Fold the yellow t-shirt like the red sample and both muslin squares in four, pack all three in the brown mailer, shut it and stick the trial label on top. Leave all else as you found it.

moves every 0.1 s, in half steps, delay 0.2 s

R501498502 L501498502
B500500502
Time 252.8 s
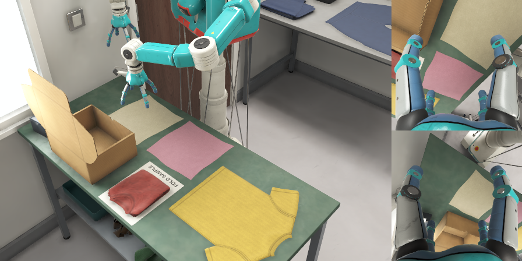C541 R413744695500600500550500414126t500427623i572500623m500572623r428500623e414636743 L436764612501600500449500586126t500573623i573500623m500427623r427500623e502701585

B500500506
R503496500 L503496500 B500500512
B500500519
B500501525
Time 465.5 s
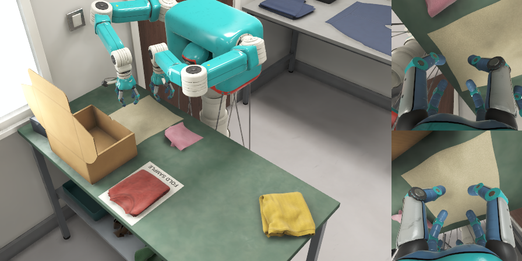C541 R419786637501600500545500589053t500467623i533500623m500534623r467500623e391716702 L456786643500600500454500411053t500533623i533500623m500467623r467500623e492726581

R500500500500506500500 L500502503500498500500
R499502498500514500500 L500506507498496501500
R501504494500518500500 L497508507498494501500
R500508493500520500500 L497510507500492503500
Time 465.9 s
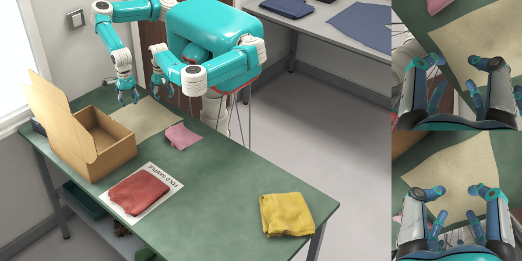C541 R419786637501600500549500587053t500467623i533500623m500533623r467500623e392716702 L456787644500600500455500411053t500533623i533500623m500467623r467500623e492727582

R498508494502524499500 L497514510500490503500
R497510492502528499500 L498516511500490503500
R497512492501530502500 L495516511500490503500
R497514492501534502500 L494516512498490501500
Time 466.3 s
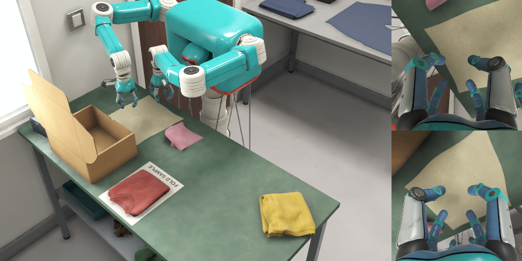C541 R419789635501600501563498578053t500467623i533500623m500533623r467500623e392717701 L455790645499600499461499408053t500533623i533500623m500467623r467500623e491728583

R497516492502536499500 L495518513498488501500
R495518493502536499500 L493520515500488503500
R496520491500536500500 L493520515500488503500
R496520491500538500500 L493522515498488504500
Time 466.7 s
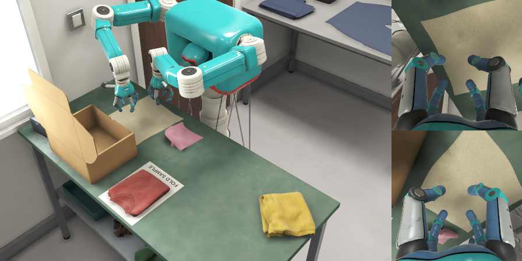C541 R418793633502600502580497559053t500467623i533500623m500533623r467500623e393719698 L454794648498600498469498405053t500533623i533500623m500467623r467500623e489731586

R494520492502538499500 L493522515498488504500
R494520492503536500500 L493520515500488503500
R497520492503534500500 L494518512500488503500
R496522491503534498500 L494518512500488503500
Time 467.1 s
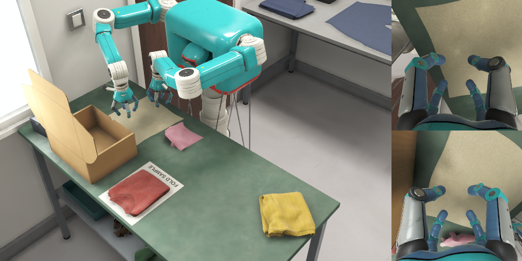C541 R416798631503600503594496534053t500467623i533500623m500533623r467500623e394722696 L452800651496600497478496403053t500533623i533500623m500467623r467500623e487734589

R495520493503530498500 L496516512498490501500
R495520493504528499500 L495516511498492501500
R497518492503526500500 L497514510500492503500
R498516494502522499500 L497512510500492503500
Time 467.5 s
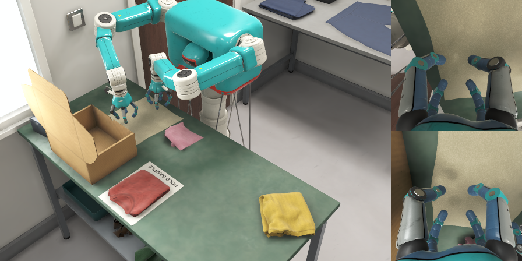C541 R415803629505600505599495511053t500467623i533500623m500533623r467500623e395726694 L450804653495600495486495401053t500533623i533500623m500467623r467500623e485737592

R498512497502518499500 L497508507498494501500
R499510498502514499500 L497506507498494501500
R502506499500508500500
L501500502
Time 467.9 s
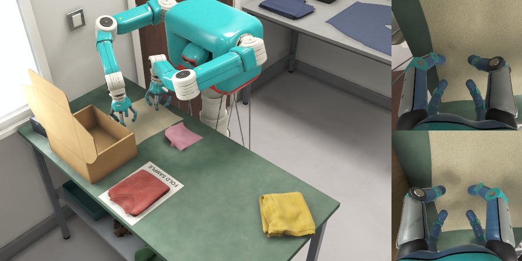C541 R414807627506600506600494494053t500467623i533500623m500533623r467500623e396729692 L449807654494600494491494401053t500533623i533500623m500467623r467500623e484739594

L501498502
hold
L501498502
R500504500 L501504502
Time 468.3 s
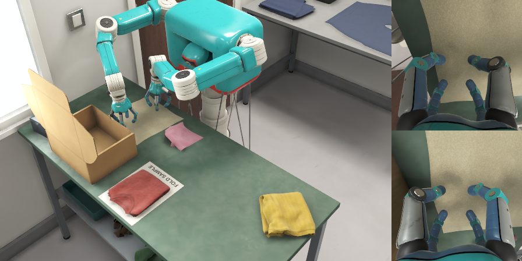C541 R415807627507600505599494492053t500467623i533500623m500534623r467500623e397730691 L449807655493600494492494400053t500533623i533500623m500467623r467500623e484740595

R500512500 L501512502
R501518502 L502518499
R501520502 L502520499
R501520502 L501518502
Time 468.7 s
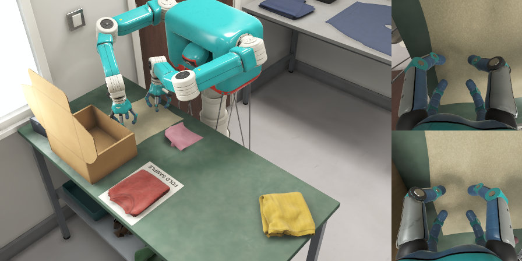C541 R414810627507600506599494492053t500467623i533500623m500533623r467500623e397731691 L449810655493600494492494400053t500533623i533500623m500467623r467500623e484740595

R503516500 L501514502
R503510500 L501510502
R501508502 L500506500
R501506502 L500506500
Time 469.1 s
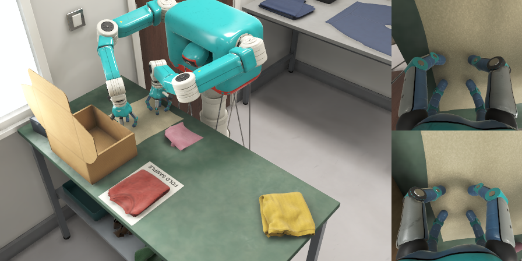C541 R414813627506600505600494492053t500467623i533500623m500534623r468500623e397733691 L449814655493600494492494400053t500533623i533500623m500467623r467500623e484743595

R502504503r498500501
Li501500501
L500502497
Rr498500501 Lm500498501
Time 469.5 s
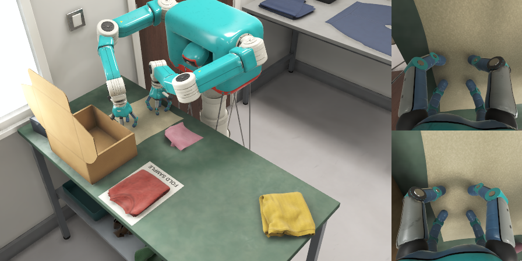C541 R414814627506600505600494492053t500467623i533500623m500533623r468500623e397733691 L449814655494600495492494400052t500533623i532500622m500468623r467500623e484743595

R501502502t500499501 Li502500501
hold
Rr497500502 L500504500
hold
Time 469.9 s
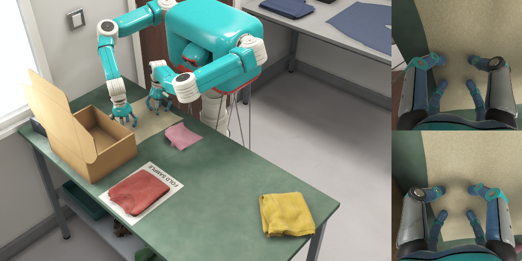C541 R414813627506600505600494492053t500467623i533500623m500533623r468500623e397733691 L449814655494600495492494400052t500533623i532500623m500467623r467500623e484743595

Rt500498500r497500501
Lm500498501
Rr496500501 Li503500502
R501504502t500504500i495500500m500495500r503500501 Lt500496500i498500501m500503501r504500500
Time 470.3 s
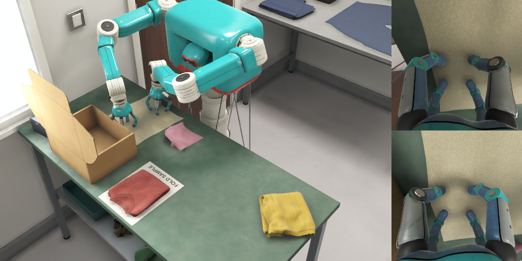C541 R414813627506600505600494492053t500467623i533500623m500534623r468500623e397733691 L449814655494600495492494400052t500533623i533500623m500468623r467500623e484743595

Ri494500500m500494500r504500500 L502504499t500495500i496500501m500504500r505500500
R500504500503500500500t500505500r505500500 L503504500t500495500i495500500m500505500r505500500
R497504500t500505500i494500500m500494500r505500500 L504504502500500500500t500495500i495500500m500505500r505500500
R497504500t500505500i494500500m500494500r504500500 L504502502t500495500i495500500m500505500r505500500
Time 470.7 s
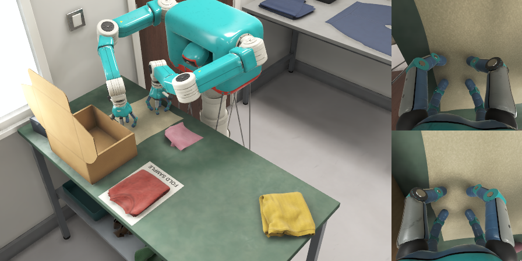C541 R414813627506600505600494492046t500470623i529500623m500530623r470500623e397733691 L449814655494600495492494400046t500529623i530500623m500470623r470500623e484743595

R497504500500500500500t500505500i494500499r504500500 L504502502t500495500i496500500m500505500r505500500
Rt500504501i494500500m500494500r504500501 L505502504500500500500t500495500i496500500m500505500r505500500
R497504500t500504501i494500500m500494500 L507502503t500495500i496500500m500504500r505500500
R497504500t500504500m500494499r504500500 L507502503t500495500i497500501m500504501r505500500
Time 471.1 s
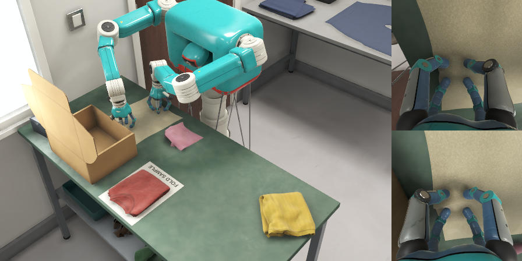C541 R413814626505600505600495492034t500476623i523500623m500524623r476500622e398734690 L450814655494600495492495400034t500524623i525500623m500476623r475500623e484744595

R497504500t500505500i494500499m500494499r504500500 Lt500495500i497500501m500504501r505500500
R497504500500500500500t500505500i494500499m500494499r504500500 L504502502502500499500t500495500i497500501m500504501r505500500
R497502500i495500500m500495500r503500501 L505502504t500495500i496500501m500505500r506500500
R499502498t500503501i496500500m500496500r503500501 L507502503t500495500i496500500m500505500r506500499
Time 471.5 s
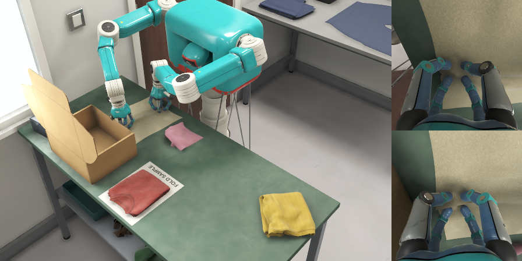C541 R413814626505600505600495492022t500482623i517500623m500517623r481500622e398734690 L451814656494600495492495400023t500518623i521500623m500481623r480500624e484744596

R499502498t500503501i496500500m500496500r503500501 L507502503t500495500i495500500m500505500r507500499
R497504500t500503501i495500500m500495500r503500501 L507502503t500495500i495500500m500505500r502500499
R496504498501500502500t500503501i495500500r503500501 L508502504500500497500t500495500i495500500m500505500
R496502498t500503501i495500500m500495500r503500501 Lt500495500i495500500m500506500
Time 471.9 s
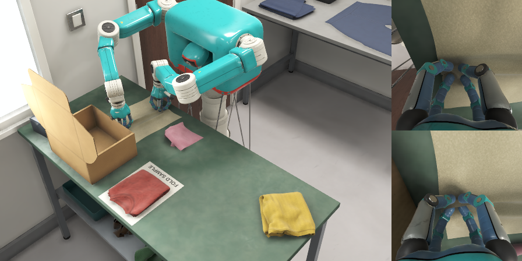C541 R412814625505600505600495492010t500489622i512500623m500512623r486500622e398734689 L451814657494600496492496400012t500512623i516500623m500486623r482500624e485744595

R496504498498500501500t500504501m500495500r503500501 L506502505t500495500i495500500m500506500
R496504498t500505500i499500499m500494499r504500500 L506502505500500497500t500495500i495500500m500506500
R496504498t500501500m500493499r505500500 Lt500495500i495500500m500506499
R496504498m500491501r506500500 L504504502t500494500i494500500m500508502r503500499
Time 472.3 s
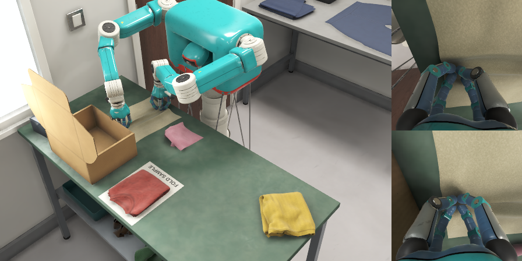C541 R412814625504600504600496492005t500492624i510500624m500510624r489500623e399734689 L452814657495600496492496400001t500506623i511500623m500491624r480500624e484744596

R497504500t500502499i497500499m500496498r504500499 L503504500t500494499i494500499m500508501
R496504501t500516491i479500488m500479485r520500487 Lt500497498i492500500m500505500
Rt500528480i463500471m500466466r534500470 Li490500500m500499497
R498502501t500534470i457500455m500459451r541500454 L503506498i489500499
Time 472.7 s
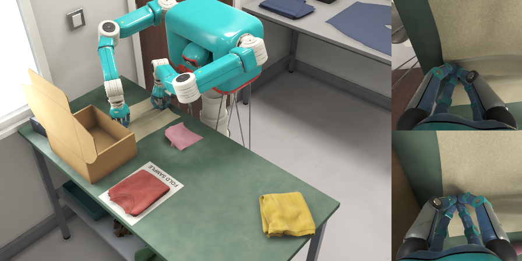C541 R412813624505600504600496492003t500491625i512500624m500507626r491500625e398734689 L452813658495600497492496400000t500505626i509500625m500497627r483500623e484744596

Ri458500456m500459453r540500456 L502506499t500487493i485500491m500515492r510500495
Ri459500457m500460454 Lt500475483i469500472m500536476r527500483
Rt500532472 Lt500466472i459500452m500550456r537500468
Ri460500458r538500458 Lt500465468i457500447m500551447r532500469
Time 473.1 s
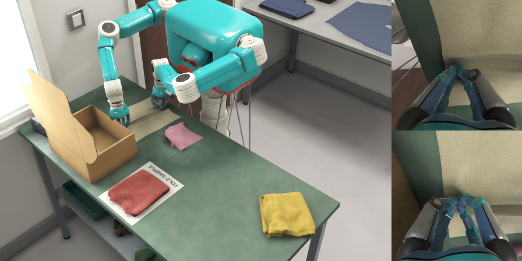C541 R411813624505600504600496492000t500493623i508500623m500506624r494500623e398734689 L453813658496600497492496400000t500505625i506500627m500494627r487500621e484744596

Lt500466469i457500450r530500471
Li458500450r530500471
Rr537500459 Lm500549446
hold
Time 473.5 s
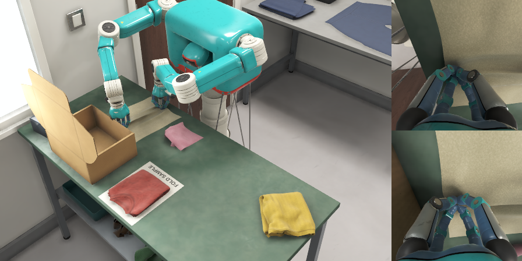C541 R411813624504600504600496492000t500493623i508500623m500506624r494500622e398734689 L453813658496600497492496400000t500503624i506500625m500497627r493500618e484744596

hold
hold
Rm500460455r537500460
hold
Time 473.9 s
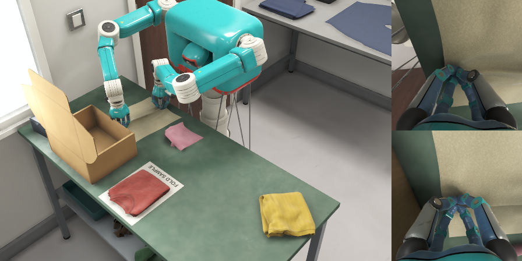C541 R411813624504600504600496492000t500492623i509500623m500506623r494500622e398734689 L453813658496600497492496400000t500503624i506500625m500497627r493500618e484744596

hold
R500498500 L500500497
R500490500 L500494497
R500482500498500501500 L500484497502500499500
R504476502 L502476499
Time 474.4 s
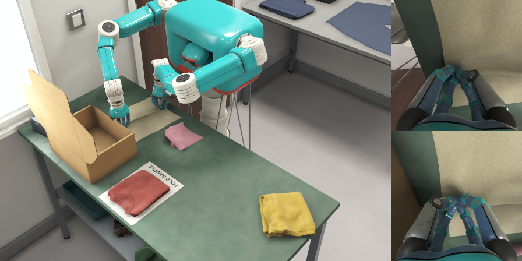C541 R411813624504600504600496492000t500492624i508500623m500506623r495500621e398734689 L453813657496600497492496400000t500503624i506500625m500496627r493500618e484744596

R506470501498500504500r537500461 L503472500500500497500
R504470499 L503472500
R502472499500498503500 L502472499502500499500
R503474500498498501500 L502474499502500499500
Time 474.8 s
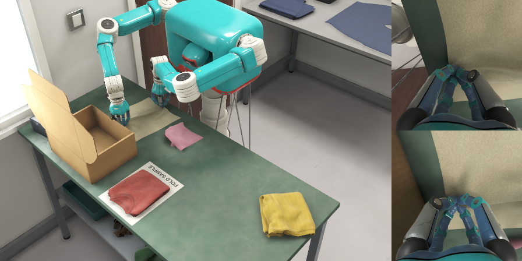C541 R411808624503600503600498492000t500492624i508500623m500506623r495500621e398731690 L453809657497600498492497400000t500503624i506500625m500496627r493500618e484742595

R503478500497500502500 L502480499t500469470m500540445
R503482500 L503484500
L503490500502500499500t500474476i462500461m500537456r525500479
Lt500480484i468500472m500531470r518500487
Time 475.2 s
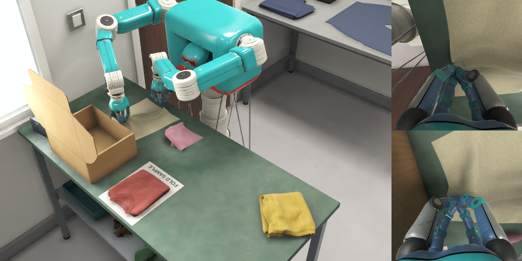C541 R412803624501600501600499492000t500492624i508500623m500506623r495500621e397727691 L453804657498600498492498400000t500502623i506500625m500496627r493500618e485739594

Lt500486489i476500481m500522481r510500493
Lt500492494i486500490m500513490r501500499
Lt500496497i492500495m500507495r496500502
Lt500505499i500500498m500498498r491500503
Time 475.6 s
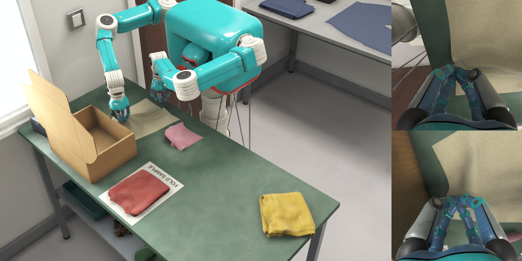C541 R412803624501600501600499492000t500492624i508500623m500506623r495500621e397726691 L453803657499600499492499400000t500503623i507500625m500495624r493500618e485739593

L502500503t500520501i517500500m500482500r481500504
Lt500529500i527500500m500471500r476500503
R501496502 L503500505500498497500t500526500i526500500
L503502505i517500500m500482500
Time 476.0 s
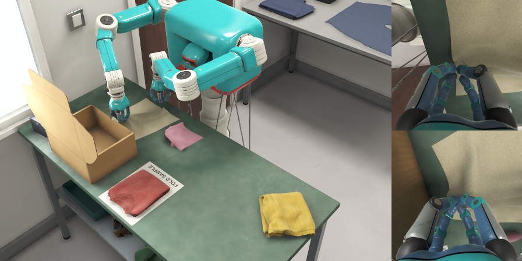C541 R412803624501600501600499492000t500492624i508500623m500506623r495500621e397726691 L453804657499600499492499400013t500514623i514500624m500488623r481500622e485739593

L503502505t500505500i507500499
L505502504502500499500m500497499
L505502504m500500499
L503502505502500499500r500500501
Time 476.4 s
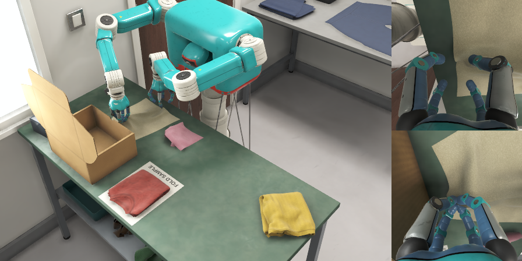C541 R412803624501600501600499492000t500492624i508500623m500506623r495500621e397726691 L454804658500600500493500400055t500534622i534500624m500465624r466500623e484740594

L505502507i499500499
L505502507502500499500r501500500
L505502504t500499500m500501500
L505502504500500497500
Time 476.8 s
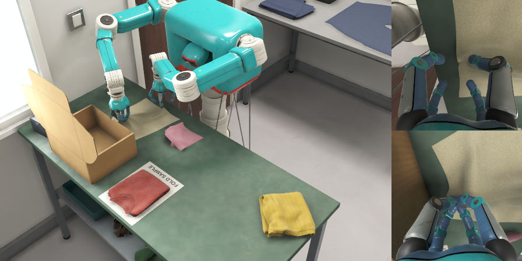C541 R412803624501600501600499492000t500492624i508500623m500506623r495500621e397726691 L455805659501600501493501400055t500534623i534500623m500466623r465500623e485741594

L503502505
L503502505502500499500
L503502505
hold
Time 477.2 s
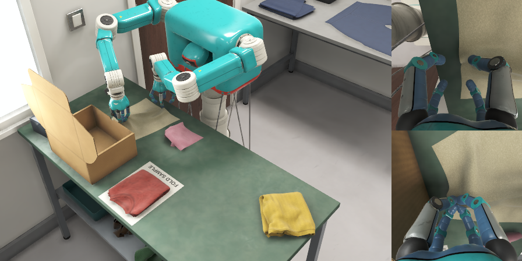C541 R412803624501600501600499492000t500492624i508500623m500506623r495500621e397726691 L455806659503600501493502400053t500533623i533500623m500467623r467500623e484742595

L502500503
hold
hold
hold
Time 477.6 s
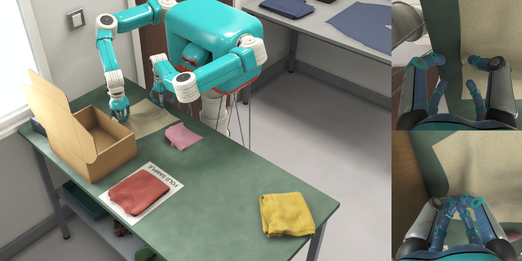C541 R412803624501600501600499492000t500492624i508500623m500506623r495500621e397726691 L456807660503600502493502400053t500533623i533500623m500467623r467500623e485742595

L501502502502500499500
L501510502
L502516499
L502520499
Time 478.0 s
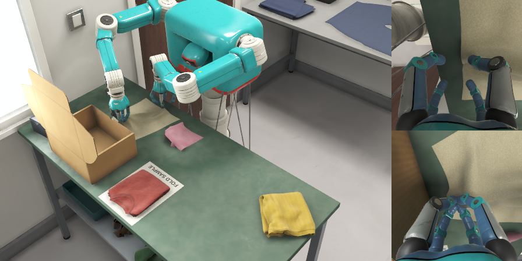C541 R412803624501600501600499492000t500492624i508500623m500506623r495500621e397726691 L456808660503600503493503400053t500533623i533500623m500467623r467500623e485743595

L502522499
L503520500
L503514500
L501508502
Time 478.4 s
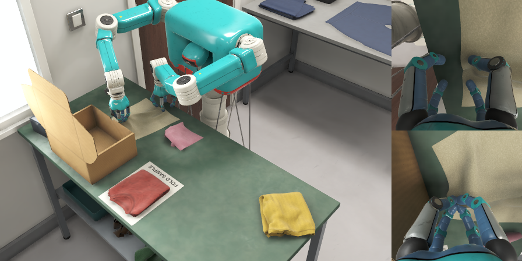C541 R412803624501600501600499492000t500492624i508500623m500506623r495500621e397726691 L456813660503600503493503400053t500533623i533500623m500467623r467500623e485746595

L500504500
L502506499
R500498500 L503504500t500501501r500500501
L503502500500500497500
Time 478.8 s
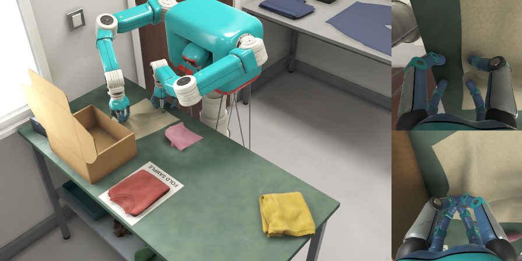C541 R412803624501600501600499492000t500492624i508500623m500506623r495500621e397726691 L456814660503600503493503400052t500533622i533500623m500467623r467500622e485747595

Lt500499500i496500499m500504499r503500500
Lt500494499i491500498m500510498r509500498
Lt500493498i489500497m500511497r510500497
Lt500495499i494500499m500507499r507500499
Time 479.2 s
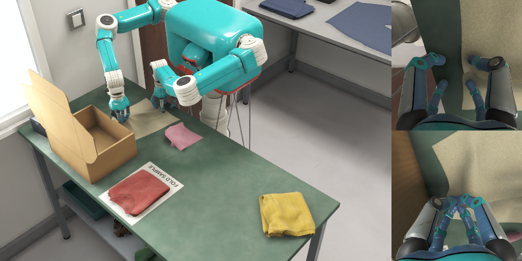C541 R412803624501600501600499492000t500492624i508500623m500506623r495500621e397727691 L456814660504600503493503400051t500532623i532500622m500468623r468500623e485747595

L501502502t500498500m500502500r502500500
Lt500507502i509500502m500491502r491500502
Lt500508502i509500502r491500502
Lt500509503r490500502
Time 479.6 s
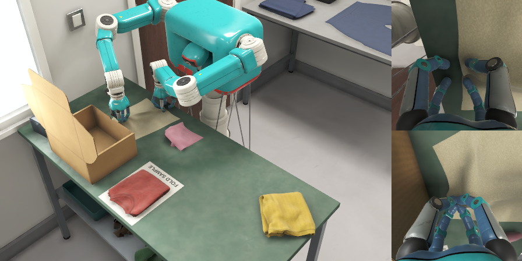C541 R412803624501600501600499492000t500492624i508500623m500506623r495500621e397726691 L456815660504600503493503400037t500527621i525500621m500476621r476500621e485747595

Lt500508502m500496501r492500502
Lt500508502r493500502
hold
Lr495500502
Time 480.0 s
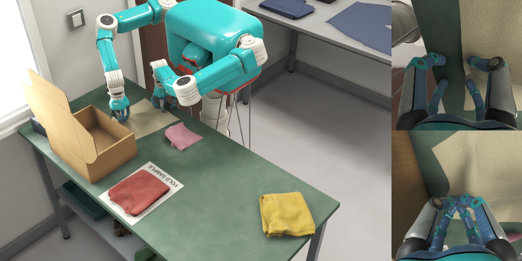C541 R412803624501600501600499492000t500492624i508500623m500506623r495500621e397726691 L456814660504600503493503400051t500532623i533500623m500468623r468500623e485747595

L500504497t500498501i496500501m500505500r503500501
L499504496t500496500r504500500
L498502494t500495500i496500500m500505500r505500500
L498502497t500495500i494500500m500505500r505500500
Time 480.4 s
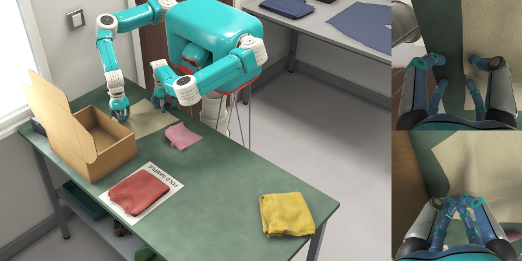C541 R412803624501600501600499492000t500492624i508500623m500506623r495500621e397726691 L456814660504600503493503400051t500533623i532500623m500469623r468500623e485747595

L498502497500500500500t500495500i494500500m500505500r505500500
L499502498t500495500m500505500r504500500
L498504497t500496500i494500500m500505500r504500500
L498502497t500496501i494500500m500505500r504500501
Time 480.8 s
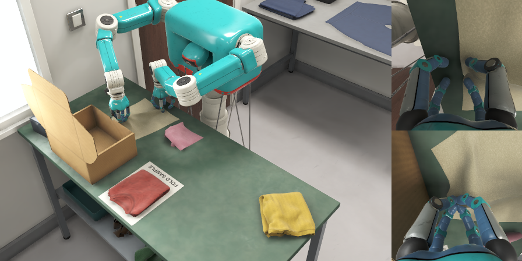C541 R412803624501600501600499492000t500492624i508500623m500506623r495500621e397726691 L455814659503600502493503400039t500527623i526500623m500475623r474500623e485747595

L498502497501500502500t500496501i494500500m500505500r504500501
Lt500496501i494500500m500505500r504500501
L499504498t500495500i494500500m500505500r505500500
L498504497t500495500i494500500m500505500r505500500
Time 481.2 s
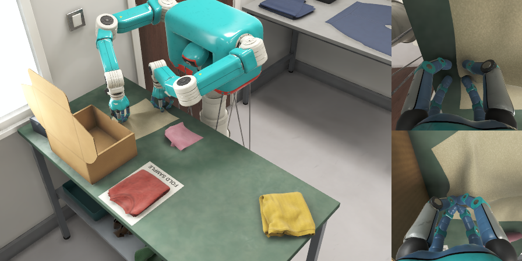C541 R412803624501600501600499492000t500492624i508500623m500506623r495500621e397726691 L454814658502600503493503400027t500521623i520500624m500480623r479500623e485746595

L498502497t500496500i494500499m500506500r505500500
Lt500496500i494500499m500506499r504500500
L499502498t500496501i494500500m500506500r504500501
L498502497t500496501i495500500m500506500r504500501
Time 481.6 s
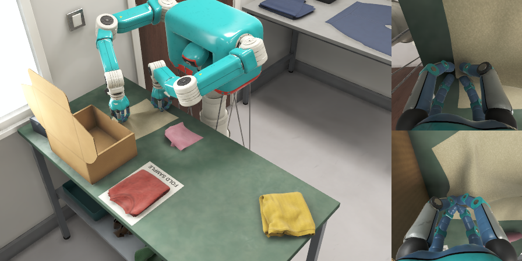C541 R412803624501600501600499492000t500492624i508500623m500506623r495500621e397726691 L453814658502600503493503400016t500515623i513500623m500486624r485500623e486746594

L498504497498500501500t500496500i495500500m500505500r504500500
L498504497t500495500i494500499m500506500r505500500
L499504496t500499500i493500499m500506500r505500500
Li493500500m500507501r506500500
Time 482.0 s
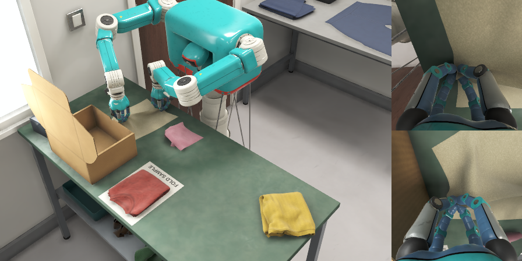C541 R412803624501600501600499492000t500492624i508500623m500506623r495500621e397726691 L453814657502600502492502400006t500511623i509500624m500492624r489500623e486746594

L500504497t500500499i491500501m500508500r507500499
L500504497i490500500m500508499r502500499
Lt500489494i482500489m500518489r516500490
L502506499t500477485i468500469m500536470r531500474
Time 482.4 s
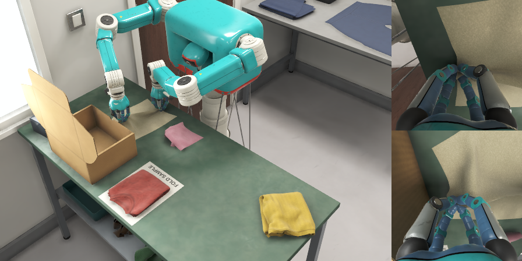C541 R412803624501600501600499492000t500492624i508500623m500506623r495500621e397726691 L452813657502600502492503400005t500512624i506500627m500493627r491500625e486746594

L502504499t500468474i459500448m500546449r540500457
Lt500468474i459500448m500545448r540500456
Li459500451m500544449
hold
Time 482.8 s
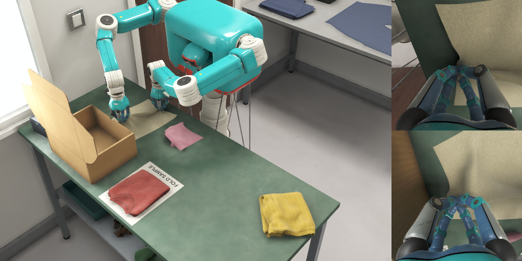C541 R412803624501600501600499492000t500492624i508500623m500506623r495500621e397727691 L452814657502600502492503400000t500509622i504500624m500496626r494500623e486746594

hold
L499500498i459500453
Lt500470475
hold
